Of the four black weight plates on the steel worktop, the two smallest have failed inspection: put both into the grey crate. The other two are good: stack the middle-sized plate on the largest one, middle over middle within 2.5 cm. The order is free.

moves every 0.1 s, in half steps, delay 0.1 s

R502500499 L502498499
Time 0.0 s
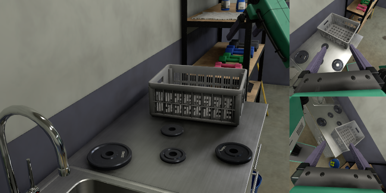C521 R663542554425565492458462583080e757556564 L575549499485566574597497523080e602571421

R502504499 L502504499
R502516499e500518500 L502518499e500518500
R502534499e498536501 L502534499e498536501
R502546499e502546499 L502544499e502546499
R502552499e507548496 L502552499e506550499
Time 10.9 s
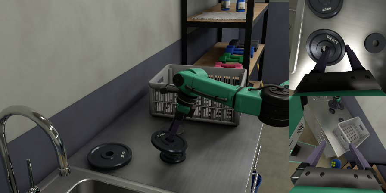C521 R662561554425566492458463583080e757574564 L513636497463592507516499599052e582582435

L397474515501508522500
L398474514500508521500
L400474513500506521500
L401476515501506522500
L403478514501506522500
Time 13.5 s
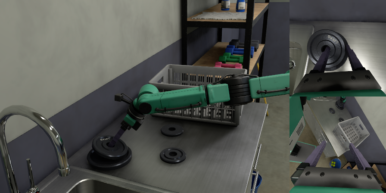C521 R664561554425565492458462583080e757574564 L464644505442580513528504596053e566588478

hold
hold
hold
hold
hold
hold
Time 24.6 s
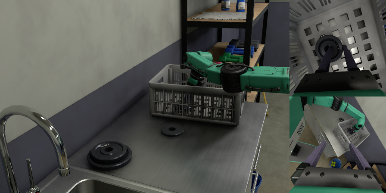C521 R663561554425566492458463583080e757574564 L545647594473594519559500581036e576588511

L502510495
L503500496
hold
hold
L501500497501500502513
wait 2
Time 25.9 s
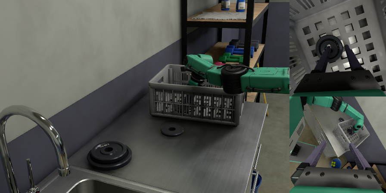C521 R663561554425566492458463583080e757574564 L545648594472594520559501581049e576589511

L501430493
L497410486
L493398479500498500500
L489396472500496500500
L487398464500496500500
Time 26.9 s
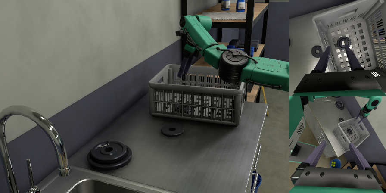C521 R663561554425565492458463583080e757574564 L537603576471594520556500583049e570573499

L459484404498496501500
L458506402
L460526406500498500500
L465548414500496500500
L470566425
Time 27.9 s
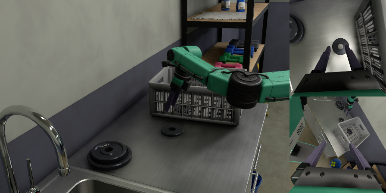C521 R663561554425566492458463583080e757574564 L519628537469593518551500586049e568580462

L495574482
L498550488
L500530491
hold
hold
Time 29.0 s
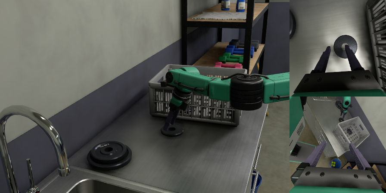C521 R663561554425566492458463583080e757574564 L518645533469593518551500586049e569581458

L502530499
L502528499
L502520499
L502508499
hold
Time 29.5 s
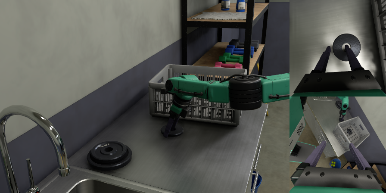C521 R663561554425566492458463583080e757574564 L517653533469593518551500586049e568582460

hold
L504498498500498500460
L502498499500498500460
L503498501500500500460
L503498501500500500460
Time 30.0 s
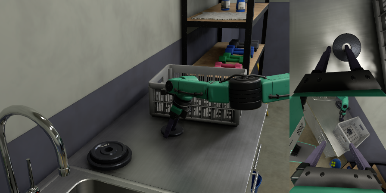C521 R663561554425566492458463583080e757574564 L518653533469593517550500587036e568582460

L502498499500500500465
L502498499
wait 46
L502492499
L502482499
L503466501
L504452500503500501500
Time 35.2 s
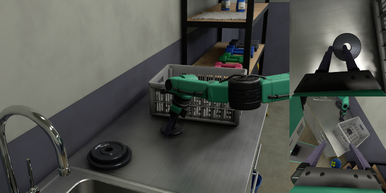C521 R662561554425566492458463583080e757574564 L517651533469594517550501587035e568582460

L505446497
L504446498
L504460498
L503474501
hold
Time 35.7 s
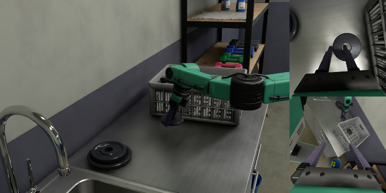C521 R663561554425566492458463583080e757574564 L518640533469593517550500587035e569580458

hold
L504494498
hold
hold
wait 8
L504482498500502500500
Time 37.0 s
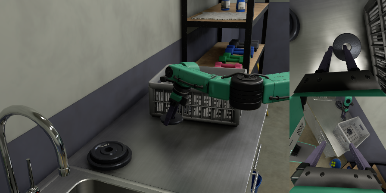C521 R663561554425566492458463583080e757574564 L517640533469593517550501587035e569580458

L504468498500504500500
L504446500502508499500
L504426500503512501500
L506406499503514501500
L507392501500516500500
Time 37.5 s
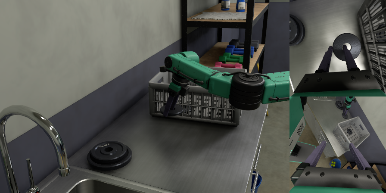C521 R662561554425566492458463583080e757574564 L517627533470594520556501583035e569580458

L511390508500518500500
L519398519501520502500
L534418536503520501500
L549440553502520499500e493488545
L565464569500520500500e496486548
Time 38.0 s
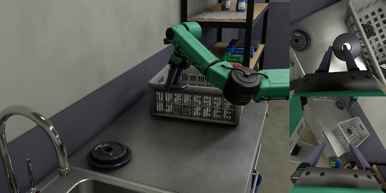C521 R662561554425566492458463583080e757574564 L522603539475594525570500571035e567578465

L573482579501520502500
L576492581503520501500
L576496581502518499500
L575494580502518499500
L575496580502518499500
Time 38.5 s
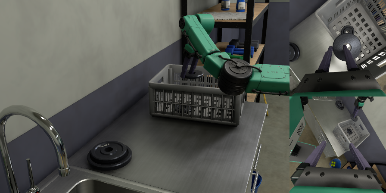C521 R663561554425566492458463583080e757574564 L541600561479594528582501557035e566576478

L573508576502518499500
L571524571502516499500
L558550560502512499500
L545574544502508499500
L529590528
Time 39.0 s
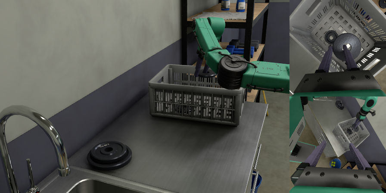C521 R663561554425566492458463583080e757574564 L559609581483594531589501545035e568577493

L521598518
L517600514
L516598512
L516588512
L514576508
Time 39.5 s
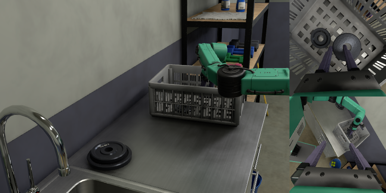C521 R663561554425566492458463583080e757574564 L564637587484594531590501545035e568585495

L509556504
L504536498
L501522497
L501514497
L503506496
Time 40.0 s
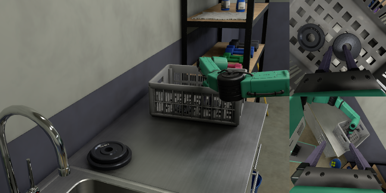C521 R663561554425566492458463583080e757574564 L565650588484593532590500545035e569590497

hold
hold
L501500497
L501500497500500500514
hold
hold
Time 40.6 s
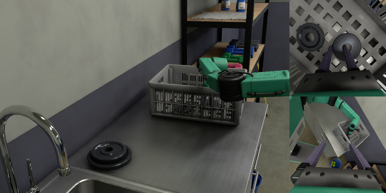C521 R663561554425566492458463583080e757574564 L566650588484594531590500545037e570590497

hold
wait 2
L502492499
L502478499
L502456499e497478499
L501438497e497476499
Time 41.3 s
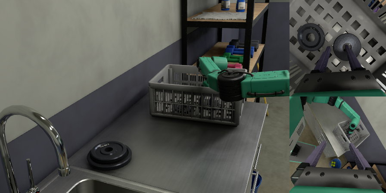C521 R663561554425566492458463583080e757574564 L566648588484594531590500544049e569590497

L503420494e498476501
L504408491
L506400490
L506400490
L508406489
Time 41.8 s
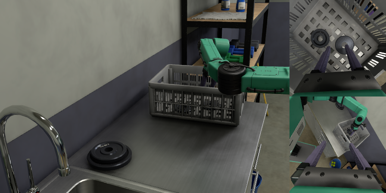C521 R663561554425566492458463583080e757574564 L566626587484593532590500545049e569582497

L508414489500500500500
L508432489
L507450487
L507466487
L508476486
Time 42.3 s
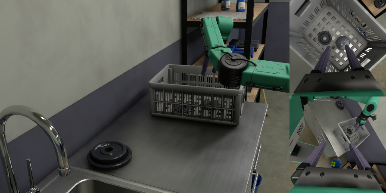C521 R663561554425566492458463583080e757574564 L568606584484593532590500544049e569576498

L510470481
L511460478
L511462483
L508474489
L504488495
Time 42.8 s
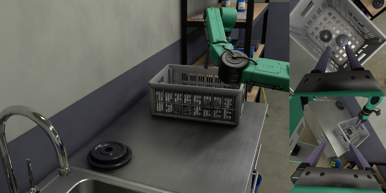C521 R663561554425566492458463583080e757574564 L570597580484593532590500544049e569573497

hold
hold
L501498497
hold
hold
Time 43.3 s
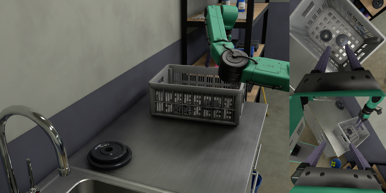C521 R663561554425566492458463583080e757574564 L570596579484594532590500544049e569573497

L501498497
hold
hold
hold
hold
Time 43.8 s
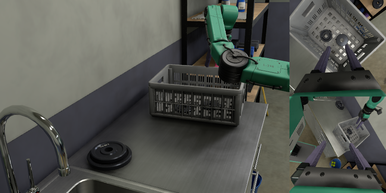C521 R663561554425566492458463583080e757574564 L570596579484594532590500544049e569573497

L501498497
done
